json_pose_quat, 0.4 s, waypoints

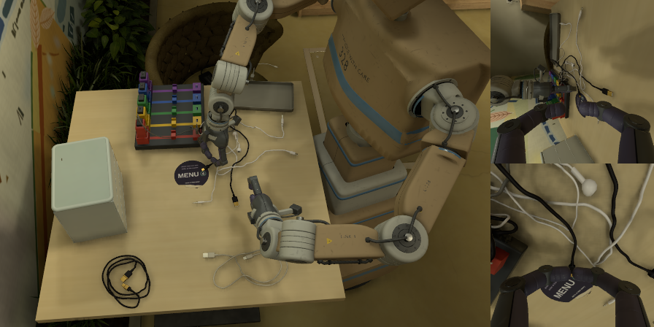R 504 -32 21, 19 7 -98, -34 94 0, 1, tips 0 -10 128, 0 8 128. L 453 164 129, -6 -88 -47, 3 47 -88, 16, tips 0 17 130, 0 -16 130. Base. Camera 685 730 1124, -20 -53 -82, -94 34 1
{"right": {"position": [0.504, -0.032, 0.021], "rotation": [0.102, -0.171, 0.980, 0.019], "gripper": 0.001, "thumb": [0.000, -0.010, 0.128], "index": [0.000, 0.008, 0.128]}, "left": {"position": [0.453, 0.164, 0.129], "rotation": [0.019, -0.030, -0.857, 0.514], "gripper": 0.016, "thumb": [0.000, 0.017, 0.130], "index": [0.000, -0.016, 0.130]}, "base": [0.000, 0.000, 0.000]}

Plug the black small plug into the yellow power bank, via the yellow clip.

{"right": {"position": [0.503, -0.033, -0.002], "rotation": [0.103, -0.169, 0.980, 0.020], "gripper": 0.009, "thumb": [0.000, -0.013, 0.130], "index": [0.000, 0.013, 0.130]}, "left": {"position": [0.453, 0.163, 0.129], "rotation": [0.019, -0.031, -0.857, 0.515], "gripper": 0.017, "index": [0.000, -0.017, 0.131]}}
